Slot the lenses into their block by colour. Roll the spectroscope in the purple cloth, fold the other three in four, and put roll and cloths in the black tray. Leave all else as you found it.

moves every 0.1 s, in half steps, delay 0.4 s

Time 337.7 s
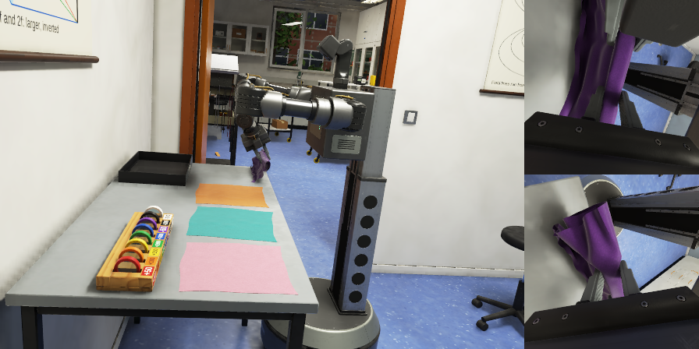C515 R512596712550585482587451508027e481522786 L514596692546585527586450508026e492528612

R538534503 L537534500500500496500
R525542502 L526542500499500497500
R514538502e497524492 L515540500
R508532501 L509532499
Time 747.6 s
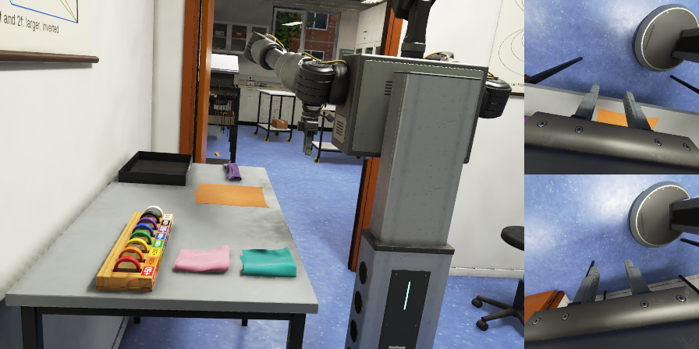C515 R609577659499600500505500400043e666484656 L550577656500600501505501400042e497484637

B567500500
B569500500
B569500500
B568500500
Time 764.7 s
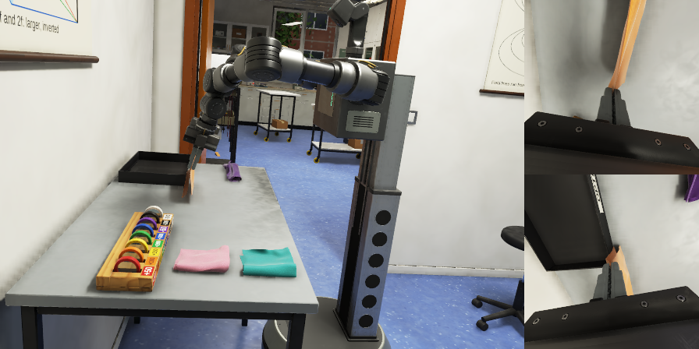C515 R443586648472596498596528508002e478493702 L448586590472596498596528508002e500494547

R504510500498500510500 L509512499498500510500
R514516502500500511500e498500504 L514516502499500513500e507504490
R523522503500500511500 L523522503500500511500
R528524501498500510500 L527524503501500509500
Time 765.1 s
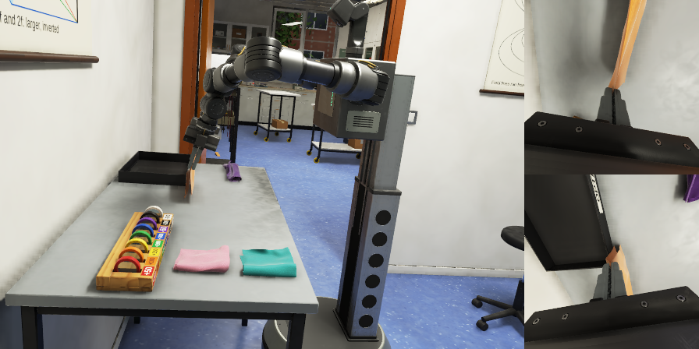C515 R443586648472596498596528508002e478493702 L448586590472596497596528508002e500494547

R527524503499500508500 L528524501499500508500
R527524503499500508500 L527524503499500508500
R527526503499500506500 L527526503499500506500
R529524504499500506500 L527526503499500506500
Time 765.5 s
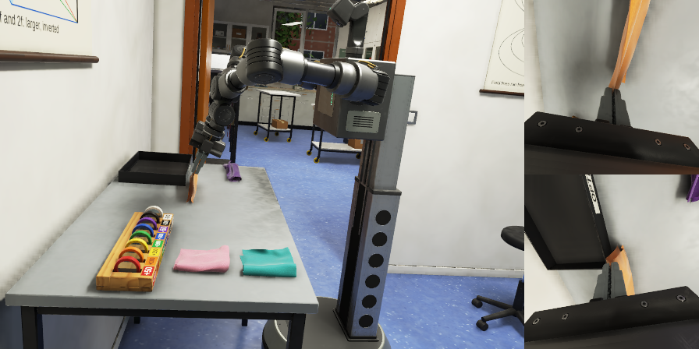C515 R446590648464593497593536508002e478494702 L452590590464593497593536508002e501495545

R529524504499500506500 L527524503499500506500
R529526504499500506500 L529524504499500506500
R527526503499500506500 L529524504499500506500
R527524503499500506500 L527524503499500506500
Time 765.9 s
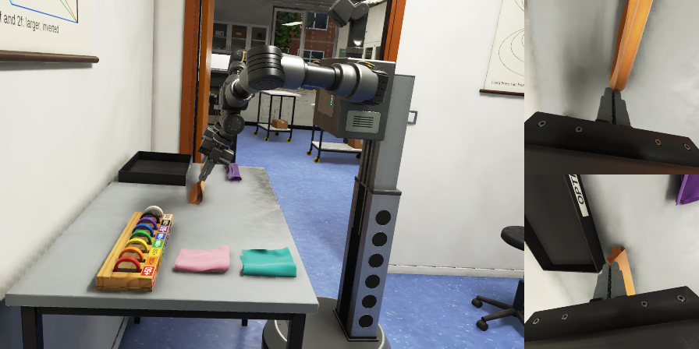C515 R452595649459591496591541508002e478498702 L458595591459591496591541508002e502500543

R529524504 L528526501
R529526504e501514483 L529526504
R529528504e503514484 L529526504
R528526501e503522488 L529526504
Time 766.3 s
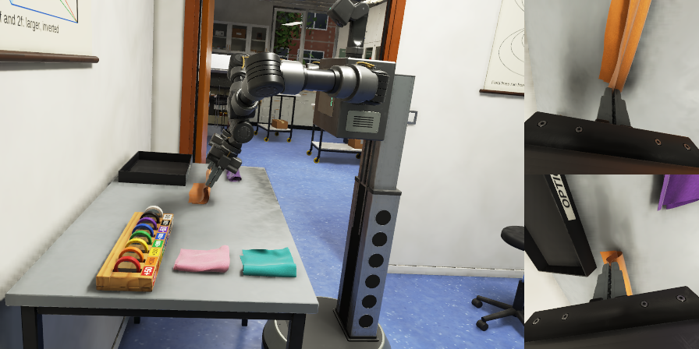C515 R458600649455589496589545507002e478502700 L464601592455589496589545508002e502504543

R529526504e502524490 L527526503
R529526504 L527526503
R527524503 L527524503
R523520501 L525522502e499516508
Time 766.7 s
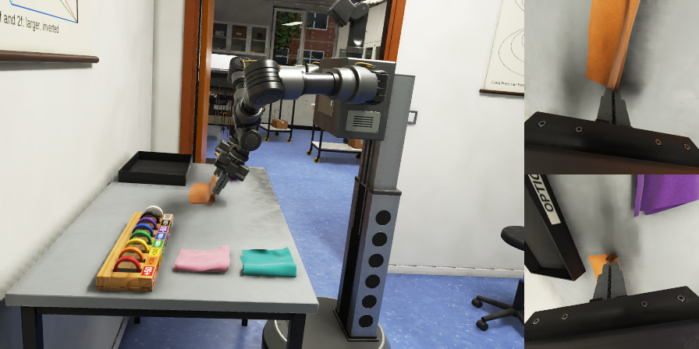C515 R464606650454589496588546507002e478506697 L470606592454589496588546508002e502509543

R521518502 L522518500
R512510503
L504502502
hold
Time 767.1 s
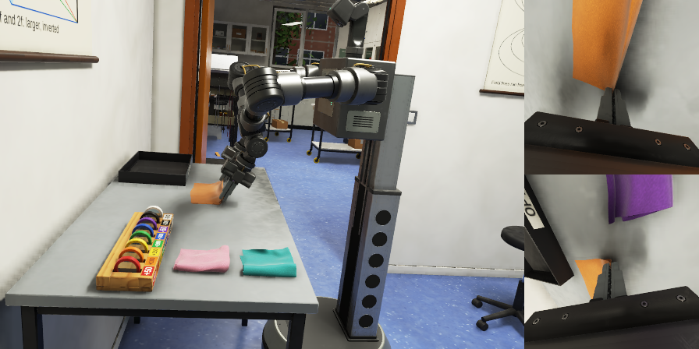C515 R470612650454589496588546507002e479511695 L476612593454589496588546508002e502514543

R500500500
R500500500500500500510 L500500500500500500510
R501500498502500501506 L500498500499500502506
R501498498501498503510 L500496500499500502511
R503496499 L500494500
